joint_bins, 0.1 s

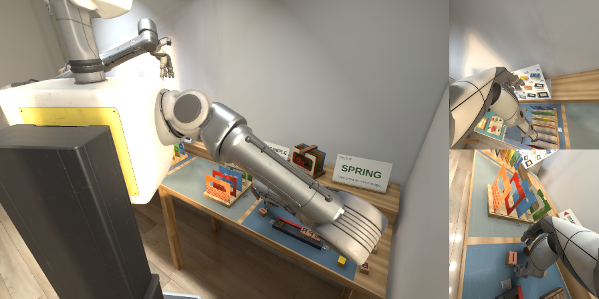R joints -39 59 -10 133 22 -37 17, 317 -424 69, 5 -7 -100, 93 36 2, 56, tips 13 15 134, 25 87 135, 7 87 136, -11 43 71. L joints 85 39 -51 103 60 -102 72, 688 55 523, 0 0 -100, -100 0 0, 104, tips 9 10 133, 25 -112 135, 6 -113 135, -11 -113 131. Torso joints 840. Base. Camera -435 -365 701, 88 11 -45, 11 -99 -3

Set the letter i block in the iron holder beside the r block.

135 153 114 124 151 150 112 139 128 128 128 128 128 128 128 128 128 128 128 128 128 128 128 128 128 128 128 255 128 128 128 128 128 128 128 128 128 128 128 128 128 128 128 128
